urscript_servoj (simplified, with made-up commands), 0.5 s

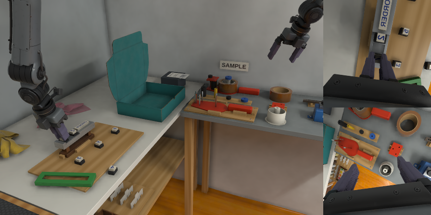R joints 46 27 -49 73 -66 -31 -93, 593 -131 269, 26 31 -91, 36 -91 -21, 94. L joints -19 80 -70 71 17 14 -101, 111 653 95, 31 -7 -95, -21 -98 0, 17. Torso joints 702. Base. Camera -627 100 593, 88 22 -43, 22 -97 -4
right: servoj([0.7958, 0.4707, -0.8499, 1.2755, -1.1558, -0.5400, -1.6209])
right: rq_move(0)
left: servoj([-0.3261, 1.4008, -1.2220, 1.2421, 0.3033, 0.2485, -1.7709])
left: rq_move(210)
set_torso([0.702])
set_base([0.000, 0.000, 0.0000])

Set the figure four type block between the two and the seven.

left: rq_move(167)
set_base([0.000, 0.000, 0.0001])
